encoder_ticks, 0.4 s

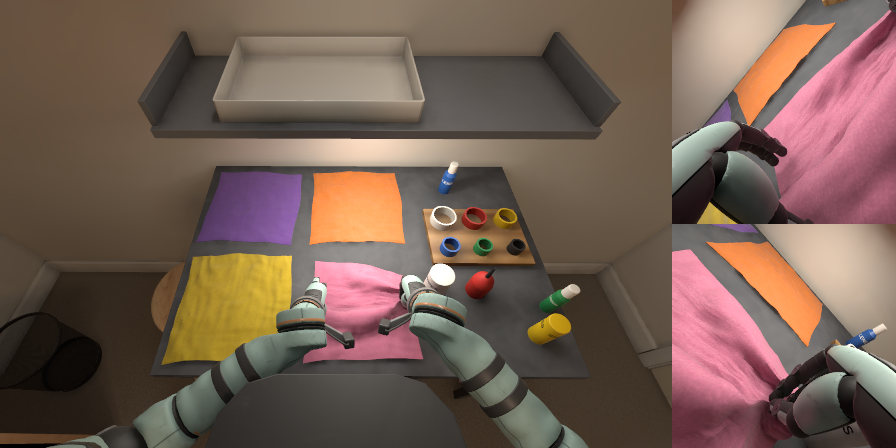R joints -3 20 -34 115 12 -83 68, 345 -151 38, 0 0 -100, 100 -6 0, 0, tips 14 41 101, 17 50 106, 2 43 103. L joints 6 13 -51 105 5 -87 79, 336 36 23, 2 0 -100, -100 6 -2, 72, tips 13 3 104, 18 -82 105, 3 -82 106. Torso joints 313. Base. Head 0 52. Camera 96 -1 691, 57 0 -82, 0 -100 0
2010,2276,1662,3361,2185,1100,2818,0,14,41,101,17,50,106,2,43,103,2122,2195,1470,3242,2108,1063,2950,72,13,3,104,18,-82,105,3,-82,106,313,0,0,2048,2048,2636

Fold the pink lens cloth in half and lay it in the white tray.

2010,2276,1663,3361,2185,1100,2818,0,17,59,91,17,28,95,4,36,100,2123,2195,1468,3233,2104,1073,2951,73,12,3,104,18,-82,105,3,-82,106,313,0,0,2048,2048,2636
